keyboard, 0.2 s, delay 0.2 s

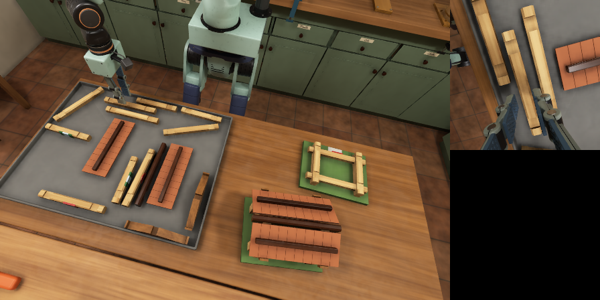R -307 603 546, 0 100 0, -24 0 -97, 26. Base. Camera 671, 7 87 49, 100 -8 0

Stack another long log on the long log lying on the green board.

> w1
